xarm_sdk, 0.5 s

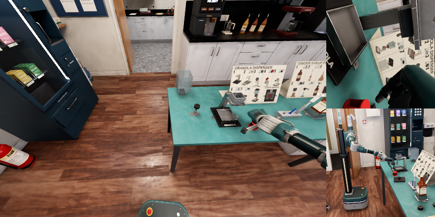R 586 -542 93, 20 -60 -77, 98 18 12, 4, tips 15 33 125, 16 60 125, 6 44 74, -10 41 66, -22 39 60. Base. Camera 132 0 643, 69 5 -72, 7 -100 0
arm.set_servo_cartesian([586.1, -541.6, 92.9, 171.3, 38.5, 94.9])
arm.set_gripper_position(36)
arm.move_thumb(14.9, 32.9, 124.6)
arm.move_index(15.7, 60.2, 125.3)
arm.move_middle(5.9, 43.7, 74.4)
arm.move_ring(-9.7, 40.5, 66.4)
arm.move_little(-21.7, 38.7, 60.0)
base.move(0.0, 0.0, 0.0)

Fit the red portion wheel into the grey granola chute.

arm.set_servo_cartesian([588.2, -546.7, 70.4, 180.2, 45.2, 109.0])
arm.set_gripper_position(35)
arm.move_thumb(14.8, 33.0, 124.6)
arm.move_index(15.3, 60.5, 125.8)
arm.move_middle(5.8, 43.6, 74.2)
arm.move_ring(-9.7, 40.6, 66.3)
arm.move_little(-21.6, 38.7, 60.1)
base.move(0.0, -0.1, 0.0)
